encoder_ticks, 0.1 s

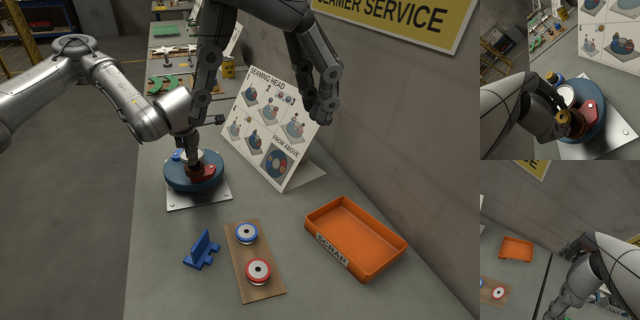R joints 121 28 -66 65 -99 97 -118, 601 116 1333, 0 0 -100, 100 0 0, 104, tips 9 -10 133, 25 112 135, 7 113 135, -11 113 131. L joints 58 91 -63 132 75 -112 154, 473 493 1005, 0 0 -100, 18 -98 0, 21, tips 15 -30 134, 26 -68 135, 6 -67 136, -11 -46 60. Torso joints 710. Camera 566 -138 1457, 5 80 -60, 100 -8 -2
3420,2366,1303,2788,927,3147,709,104,9,-10,133,25,112,135,7,113,135,-11,113,131,2708,3084,1336,3555,2907,768,3804,21,15,-30,134,26,-68,135,6,-67,136,-11,-46,60,710

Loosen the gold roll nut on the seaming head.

3420,2367,1303,2788,927,3147,709,104,9,-10,133,25,112,135,7,113,135,-11,113,131,2708,3083,1336,3556,2907,767,3805,8,15,-30,134,25,-68,135,6,-67,136,-11,-45,61,710
